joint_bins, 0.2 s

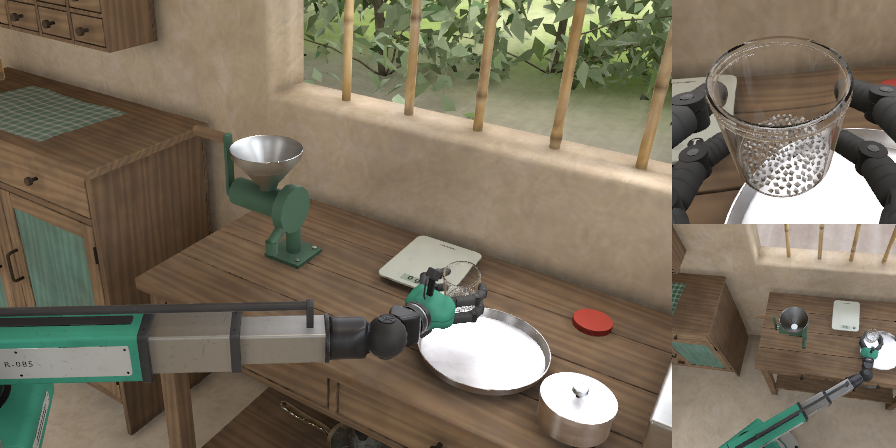R joints 98 125 125 83 -45 5, 102 -918 882, 60 -79 -8, -80 -61 0, 64, tips 18 -42 146, 18 38 146, -18 38 146, -18 -42 147. Torso joints 573. Camera -946 -439 1629, 86 -18 -48, -20 -98 2

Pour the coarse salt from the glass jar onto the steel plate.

130 127 127 121 141 134 100 128 128 128 128 128 128 128 128 128 128 128 128 128
